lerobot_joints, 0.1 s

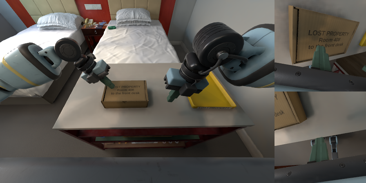R joints 116 43 -73 124 -83 93 -96, 405 -129 971, 1 17 -98, -4 -98 -17, 0. L joints 105 45 -70 105 99 -76 56, 505 125 933, -1 -50 -87, -1 -87 50, 0. Torso joints 377. Base. Head 0 52. Camera 200 0 1273, 62 0 -78, 0 -100 0
{"right_j1.pos": 116.0, "right_j2.pos": 42.6, "right_j3.pos": -73.2, "right_j4.pos": 124.4, "right_j5.pos": -82.5, "right_j6.pos": 93.5, "right_j7.pos": -95.6, "right_grip.pos": 0, "left_j1.pos": 105.0, "left_j2.pos": 45.0, "left_j3.pos": -70.4, "left_j4.pos": 104.8, "left_j5.pos": 99.2, "left_j6.pos": -76.5, "left_j7.pos": 56.4, "left_grip.pos": 0, "t1.pos": 377.1, "forward.pos": 0.0, "left.pos": 0.0, "turn_left.pos": 0.0, "pan.pos": 0.0, "tilt.pos": 51.6}

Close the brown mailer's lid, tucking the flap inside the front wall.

{"right_j1.pos": 115.9, "right_j2.pos": 42.6, "right_j3.pos": -73.3, "right_j4.pos": 124.5, "right_j5.pos": -82.7, "right_j6.pos": 93.4, "right_j7.pos": -95.5, "right_grip.pos": 36, "left_j1.pos": 106.9, "left_j2.pos": 47.3, "left_j3.pos": -71.6, "left_j4.pos": 106.2, "left_j5.pos": 99.8, "left_j6.pos": -77.5, "left_j7.pos": 57.2, "left_grip.pos": 36, "t1.pos": 377.5, "forward.pos": 0.0, "left.pos": -0.1, "turn_left.pos": 0.0, "pan.pos": 0.1, "tilt.pos": 51.5}
